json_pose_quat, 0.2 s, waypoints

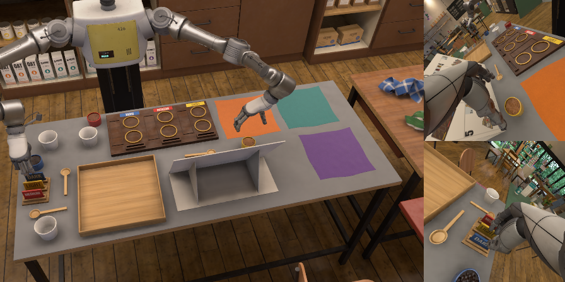R 659 -403 928, 0 0 -100, 100 -6 0, 21, tips 15 32 134, 26 69 136, 6 69 135, -11 43 72. L 665 492 974, 0 0 -100, 1 100 0, 104, tips 9 10 133, 25 -112 135, 6 -113 135, -11 -113 131. Base. Camera 1820 -29 2231, -64 20 -74, 26 97 3
{"right": {"position": [0.659, -0.403, 0.928], "rotation": [0.001, 0.728, 0.686, -0.002], "gripper": 0.021, "thumb": [0.015, 0.032, 0.134], "index": [0.026, 0.069, 0.136], "middle": [0.006, 0.069, 0.135], "ring": [-0.011, 0.043, 0.072]}, "left": {"position": [0.665, 0.492, 0.974], "rotation": [0.000, 0.003, 1.000, 0.001], "gripper": 0.104, "thumb": [0.009, 0.010, 0.133], "index": [0.025, -0.112, 0.135], "middle": [0.006, -0.113, 0.135], "ring": [-0.011, -0.113, 0.131]}, "base": [0.000, 0.000, 0.000]}

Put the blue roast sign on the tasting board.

{"right": {"position": [0.659, -0.402, 0.920], "rotation": [0.006, 0.731, 0.682, 0.006], "gripper": 0.013, "thumb": [0.016, 0.039, 0.133], "index": [0.025, 0.065, 0.135], "middle": [0.006, 0.066, 0.134], "ring": [-0.011, 0.043, 0.070]}}
